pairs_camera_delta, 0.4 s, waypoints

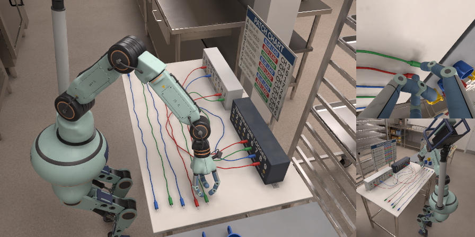R 101 270 1177, 10 94 32, 22 29 -93, 29, tips 0 28 103, 17 9 147, -17 10 147. Base. Camera 1037, 0 -73 -68

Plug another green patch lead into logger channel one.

position x=+0 y=+19 z=+18 rotation rx=+0.0 ry=+0.4 rz=+0.2 grip=-1 thumb thumb_x=+0 thumb_y=+0 thumb_z=-1 index index_x=+0 index_y=-1 index_z=+0 middle middle_x=-1 middle_y=-1 middle_z=+0 | base forward=+0 left=+0 turn_left=+0.0
